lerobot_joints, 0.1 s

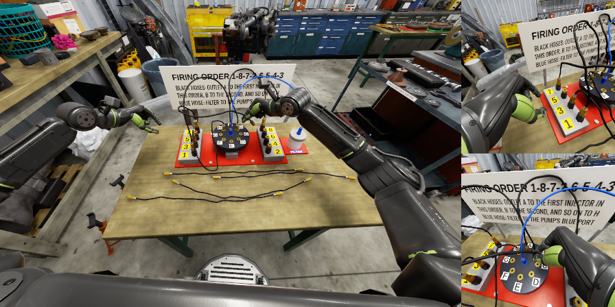R joints 65 29 -58 87 57 -56 65, 616 -21 191, 1 64 -77, 100 -2 0, 0, tips 13 41 126, 17 49 125, 6 45 63, -10 43 56, -22 42 51. L joints 44 70 -38 101 81 -45 35, 548 316 188, 17 -51 -84, -99 -8 -15, 14, tips 15 -26 124, 15 -68 126, 6 -43 74, -10 -40 66, -21 -39 60. Torso joints 456. Base. Head 3 49. Camera 101 6 571, 65 4 -76, 6 -100 0
{"right_j1.pos": 65.1, "right_j2.pos": 28.6, "right_j3.pos": -57.5, "right_j4.pos": 86.8, "right_j5.pos": 57.5, "right_j6.pos": -55.5, "right_j7.pos": 64.6, "right_grip.pos": 0, "right_thumb_x.pos": 12.9, "right_thumb_y.pos": 41.1, "right_thumb_z.pos": 125.8, "right_index_x.pos": 17.0, "right_index_y.pos": 49.5, "right_index_z.pos": 125.0, "right_middle_x.pos": 6.1, "right_middle_y.pos": 45.1, "right_middle_z.pos": 62.6, "right_ring_x.pos": -10.5, "right_ring_y.pos": 42.5, "right_ring_z.pos": 55.9, "right_little_x.pos": -21.9, "right_little_y.pos": 41.6, "right_little_z.pos": 51.1, "left_j1.pos": 43.7, "left_j2.pos": 70.0, "left_j3.pos": -38.5, "left_j4.pos": 100.6, "left_j5.pos": 81.0, "left_j6.pos": -44.9, "left_j7.pos": 34.8, "left_grip.pos": 15, "left_thumb_x.pos": 14.9, "left_thumb_y.pos": -26.4, "left_thumb_z.pos": 124.5, "left_index_x.pos": 15.3, "left_index_y.pos": -67.8, "left_index_z.pos": 125.6, "left_middle_x.pos": 6.1, "left_middle_y.pos": -43.2, "left_middle_z.pos": 73.7, "left_ring_x.pos": -9.6, "left_ring_y.pos": -40.1, "left_ring_z.pos": 66.3, "left_little_x.pos": -21.2, "left_little_y.pos": -39.0, "left_little_z.pos": 59.7, "t1.pos": 455.6, "forward.pos": 0.0, "left.pos": 0.0, "turn_left.pos": 0.0, "pan.pos": 3.2, "tilt.pos": 49.3}

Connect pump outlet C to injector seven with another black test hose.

{"right_j1.pos": 65.2, "right_j2.pos": 28.5, "right_j3.pos": -57.6, "right_j4.pos": 86.7, "right_j5.pos": 57.5, "right_j6.pos": -55.5, "right_j7.pos": 64.6, "right_grip.pos": 0, "right_thumb_x.pos": 16.6, "right_thumb_y.pos": 58.8, "right_thumb_z.pos": 119.4, "right_index_x.pos": 20.1, "right_index_y.pos": 33.8, "right_index_z.pos": 118.1, "right_middle_x.pos": 6.1, "right_middle_y.pos": 44.6, "right_middle_z.pos": 62.9, "right_ring_x.pos": -10.7, "right_ring_y.pos": 42.6, "right_ring_z.pos": 55.8, "right_little_x.pos": -21.2, "right_little_y.pos": 40.8, "right_little_z.pos": 51.7, "left_j1.pos": 44.2, "left_j2.pos": 74.9, "left_j3.pos": -37.8, "left_j4.pos": 113.3, "left_j5.pos": 72.4, "left_j6.pos": -49.2, "left_j7.pos": 52.4, "left_grip.pos": 14, "left_thumb_x.pos": 15.1, "left_thumb_y.pos": -26.6, "left_thumb_z.pos": 124.4, "left_index_x.pos": 15.1, "left_index_y.pos": -67.5, "left_index_z.pos": 125.5, "left_middle_x.pos": 6.1, "left_middle_y.pos": -43.3, "left_middle_z.pos": 73.9, "left_ring_x.pos": -9.7, "left_ring_y.pos": -40.2, "left_ring_z.pos": 66.4, "left_little_x.pos": -21.2, "left_little_y.pos": -39.5, "left_little_z.pos": 59.9, "t1.pos": 455.6, "forward.pos": 0.0, "left.pos": 0.0, "turn_left.pos": 0.0, "pan.pos": 3.0, "tilt.pos": 49.3}
